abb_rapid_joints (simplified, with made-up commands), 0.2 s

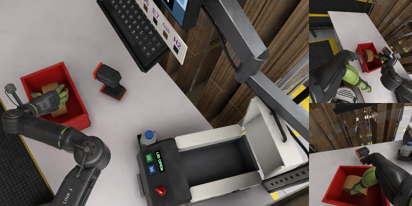R joints 95 17 -100 97 -142 90 -18, 606 -31 173, 63 36 -69, 48 -88 -2, 96, tips 15 -11 123, 21 103 125, 4 105 125, -13 105 121, -28 102 104. L joints 81 57 -44 131 82 -89 125, 414 131 317, 15 -78 -61, -81 -45 38, 96, tips 15 12 123, 21 -106 124, 4 -106 125, -13 -107 122, -28 -104 102. Torso joints 382. Camera 156 -452 1153, 44 1 -90, 15 -99 7
T_ROB_R: MoveAbsJ [95.2,17.3,-100.2,97.4,-141.7,90.2,-17.6], v10, fine, tool0;
T_ROB_R: g_MoveTo 96.0;
T_ROB_R: Set_thumb [15.3,-11.1,123.4];
T_ROB_R: Set_index [21.1,102.6,125.3];
T_ROB_R: Set_middle [3.8,104.7,125.5];
T_ROB_R: Set_ring [-13.0,104.7,121.4];
T_ROB_R: Set_little [-27.9,102.0,103.6];
T_ROB_L: MoveAbsJ [80.7,57.2,-43.6,131.2,82.0,-88.8,124.6], v10, fine, tool0;
T_ROB_L: g_MoveTo 96.0;
T_ROB_L: Set_thumb [15.0,12.0,123.1];
T_ROB_L: Set_index [21.1,-105.6,124.2];
T_ROB_L: Set_middle [4.0,-106.2,125.3];
T_ROB_L: Set_ring [-12.6,-106.9,121.5];
T_ROB_L: Set_little [-28.1,-104.4,102.2];
Set_torso [382.4];

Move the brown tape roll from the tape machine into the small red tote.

Stop;
